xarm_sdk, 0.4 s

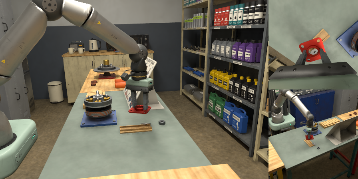R 587 141 934, 1 0 -100, -75 66 -1, 46. Base. Camera 474 -727 1247, 10 96 -26, 99 -11 -3
arm.set_servo_cartesian([586.5, 141.4, 933.6, -179.7, 0.1, -131.1])
arm.set_gripper_position(352)
base.move(0.0, 0.0, 0.0)

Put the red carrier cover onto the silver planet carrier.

arm.set_servo_cartesian([517.4, 200.7, 972.0, -179.8, -0.2, -137.7])
arm.set_gripper_position(275)
